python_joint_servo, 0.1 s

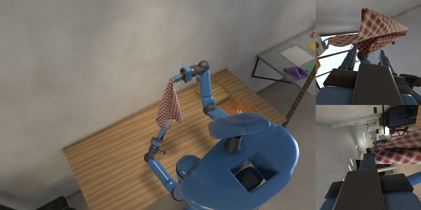R joints 2 69 94 85 -94 73, 576 -10 1580, 9 99 -10, -1 -10 -100, 2. L joints 7 4 96 123 -71 -8, 529 88 1187, 32 -76 56, -34 46 82, 60. Torso joints 737. Base. Camera -385 643 2741, 56 -31 -77, -52 -85 -3
right.servo_j([0.032, 1.212, 1.646, 1.491, -1.649, 1.283])
right.gripper.move(0.002)
left.servo_j([0.114, 0.068, 1.681, 2.144, -1.242, -0.143])
left.gripper.move(0.060)
torso.move(0.737)
base.move(0.000, 0.000, 0.000)

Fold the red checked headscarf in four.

right.servo_j([0.033, 1.221, 1.638, 1.491, -1.650, 1.284])
right.gripper.move(0.000)
left.servo_j([0.082, 0.062, 1.672, 2.196, -1.214, -0.129])
base.move(0.000, 0.000, -0.001)
